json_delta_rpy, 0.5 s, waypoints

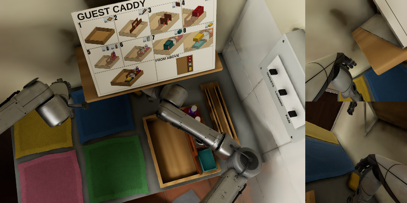R 680 -329 925, 18 14 -97, 80 55 23, 83, tips 11 1 134, 25 100 135, 6 101 135, -11 101 131. L 673 -54 1100, 0 0 -100, -100 0 0, 104, tips 9 10 133, 25 -112 135, 6 -113 135, -11 -113 131. Base. Camera 239 -223 2083, 32 -12 -94, -32 -95 1

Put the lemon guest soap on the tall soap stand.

{"right": {"position": {"x": 57.3, "y": 12.8, "z": -31.5}, "rotation": {"roll": -7.3, "pitch": 8.7, "yaw": -1.9}, "thumb": {"thumb_x": 0.4, "thumb_y": 0.5, "thumb_z": 0.0}, "index": {"index_x": 0.0, "index_y": 0.3, "index_z": 0.0}, "middle": {"middle_x": 0.0, "middle_y": 0.2, "middle_z": 0.0}, "ring": {"ring_x": 0.0, "ring_y": -0.4, "ring_z": 0.0}}, "left": {"position": {"x": -0.6, "y": -0.3, "z": 0.4}}, "base": {"forward": -0.1, "left": 0.0, "turn_left": 0.0}}
